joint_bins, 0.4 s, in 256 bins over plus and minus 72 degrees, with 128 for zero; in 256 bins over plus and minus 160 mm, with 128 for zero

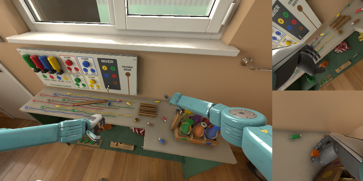R joints 70 12 -104 43 46 -67 110, 602 -242 15, 0 0 -100, 55 -83 0, 26, tips 15 25 124, 21 66 125, 4 66 125. L joints 35 65 -69 134 13 -71 77, 360 242 101, -1 0 -100, -100 0 1, 35, tips 15 -22 124, 21 -72 126, 4 -72 126. Torso joints 380. Base. Camera 126 12 641, 72 10 -69, 14 -99 0

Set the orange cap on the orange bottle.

131 132 129 137 128 123 129 29 128 129 128 128 128 128 128 128 128 128 128 128 128 128 128 128 93 128 128 128 128 128 128 128 128 128 128 128 128 128
